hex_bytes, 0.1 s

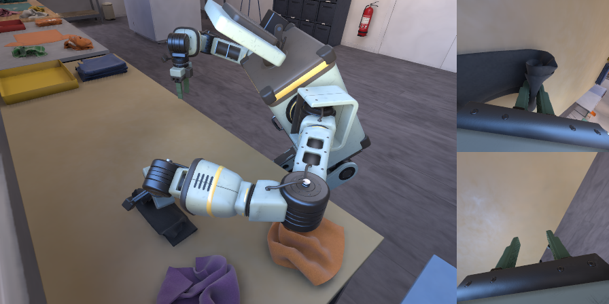R -194 492 1054, -1 100 0, 29 1 96, 54. L -215 572 542, -32 78 54, -40 -63 67, 15. Base. Camera 626, 0 61 79, 100 0 0

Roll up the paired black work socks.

80080080080080080081A80B7DA7FB75082F7D8E26800800800
